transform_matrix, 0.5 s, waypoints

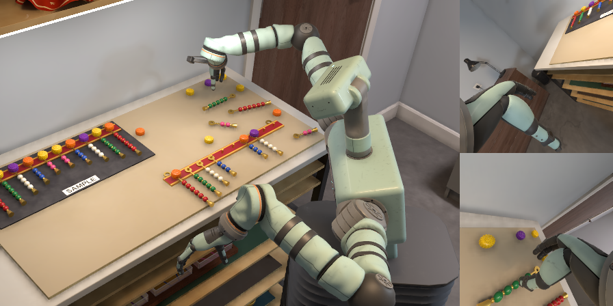R 481 -542 81, -1 1 -100, -25 -97 -1, 47, tips 12 10 105, 18 69 105, 3 69 105. L 476 373 182, 0 0 -100, -96 -29 0, 81, tips 13 10 103, 18 -89 104, 3 -90 105. Base. Camera 485 1325 1227, -3 -79 -61, -100 -3 9
right matrix: 0.968 -0.249 -0.013 0.481 -0.249 -0.969 0.011 -0.542 -0.015 -0.007 -1.000 0.081; gripper: 0.047; thumb: 0.012 0.010 0.105; index: 0.018 0.069 0.105; middle: 0.003 0.069 0.105
left matrix: 0.293 -0.956 0.002 0.476 -0.956 -0.293 -0.001 0.373 0.001 -0.002 -1.000 0.182; gripper: 0.081; thumb: 0.013 0.010 0.103; index: 0.018 -0.089 0.104; middle: 0.003 -0.090 0.105
base: 0.000 0.000 0.000

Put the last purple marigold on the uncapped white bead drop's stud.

right matrix: 0.969 -0.248 0.000 0.509 -0.248 -0.969 0.001 -0.643 0.000 -0.001 -1.000 0.056; thumb: 0.012 0.011 0.105; index: 0.018 0.068 0.105; middle: 0.003 0.067 0.105
left matrix: 0.293 -0.956 0.001 0.476 -0.956 -0.293 -0.001 0.372 0.001 -0.001 -1.000 0.182
